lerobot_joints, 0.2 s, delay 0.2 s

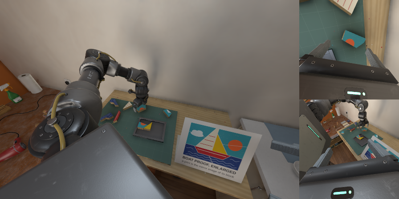R joints 133 51 -123 144 -2 13 -77, 322 -59 1399, -9 91 -41, 100 9 0, 110. L joints 96 63 -123 101 -65 -20 45, 466 542 1029, 13 27 -95, 98 11 17, 110. Torso joints 928. Base. Camera 105 62 1631, 51 54 -67, 73 -69 0
{"right_j1.pos": 132.9, "right_j2.pos": 50.9, "right_j3.pos": -123.1, "right_j4.pos": 143.7, "right_j5.pos": -2.1, "right_j6.pos": 13.4, "right_j7.pos": -77.3, "right_grip.pos": 100, "left_j1.pos": 95.6, "left_j2.pos": 63.0, "left_j3.pos": -123.2, "left_j4.pos": 101.0, "left_j5.pos": -65.1, "left_j6.pos": -19.9, "left_j7.pos": 45.0, "left_grip.pos": 100, "t1.pos": 928.2, "forward.pos": 0.0, "left.pos": 0.0, "turn_left.pos": 0.0}

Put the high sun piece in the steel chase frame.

{"right_j1.pos": 133.0, "right_j2.pos": 50.8, "right_j3.pos": -123.0, "right_j4.pos": 143.9, "right_j5.pos": -2.1, "right_j6.pos": 13.1, "right_j7.pos": -77.1, "right_grip.pos": 100, "left_j1.pos": 92.7, "left_j2.pos": 54.6, "left_j3.pos": -125.6, "left_j4.pos": 82.9, "left_j5.pos": -67.1, "left_j6.pos": -13.3, "left_j7.pos": 29.2, "left_grip.pos": 100, "t1.pos": 928.3, "forward.pos": 0.2, "left.pos": 0.0, "turn_left.pos": 0.0}
